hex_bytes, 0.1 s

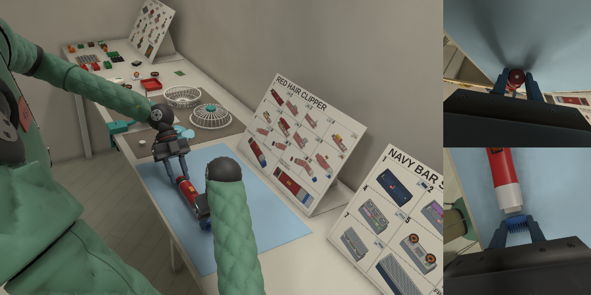R -8 764 817, -13 96 25, 88 0 47, 40. L -111 763 1008, 33 71 -62, 88 0 47, 34. Camera 785, 1 54 84, 100 -3 0

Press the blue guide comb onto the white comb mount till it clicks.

7FF800800800800800B86800800800800800800C43
